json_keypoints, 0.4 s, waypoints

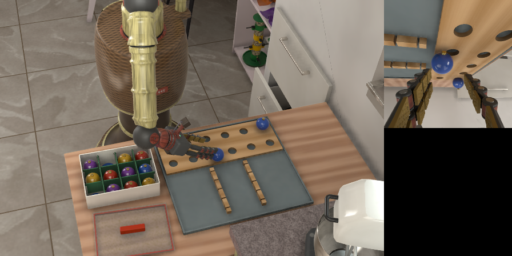R 600 -7 99, -6 80 -60, -100 -7 -1, 57. Base. Camera 1717 -641 1557, -61 32 -73, 43 90 3
{"arm": {"points": [606.8, -102.3, 171.8, 638.6, -3.9, 99.7, 561.6, -9.7, 99.2]}, "base": [0.0, 0.0, 0.000]}

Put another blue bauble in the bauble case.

{"arm": {"points": [586.6, -117.5, 125.6, 639.8, -17.9, 69.7, 563.4, -7.2, 69.3]}, "base": [0.1, 0.1, 0.000]}
